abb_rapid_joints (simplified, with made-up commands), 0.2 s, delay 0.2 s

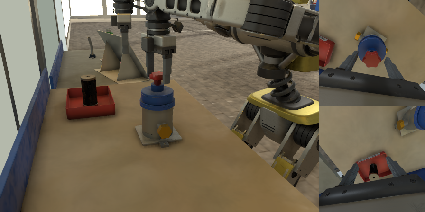R joints 121 56 -107 94 -72 97 -122, 449 -301 231, 0 0 -100, 36 93 0, 79. L joints 102 2 -89 74 -79 95 -102, 447 -52 191, 0 0 -100, -9 100 0, 75. Torso joints 355. Base. Camera 806 635 417, -43 -82 -38, -88 47 1
T_ROB_R: MoveAbsJ [120.5,56.0,-107.0,94.3,-72.5,97.4,-121.7], v10, fine, tool0;
T_ROB_R: g_MoveTo 79.5;
T_ROB_L: MoveAbsJ [102.2,2.4,-88.9,74.1,-78.7,94.9,-102.3], v10, fine, tool0;
T_ROB_L: g_MoveTo 75.2;
Set_torso [354.8];
Set_base [0.0,0.0,0.0];

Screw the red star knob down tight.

T_ROB_L: MoveAbsJ [106.7,5.3,-86.0,74.2,-75.4,99.7,-99.9], v200, fine, tool0;
T_ROB_L: g_MoveTo 82.2;
Set_base [-0.1,0.0,0.0];
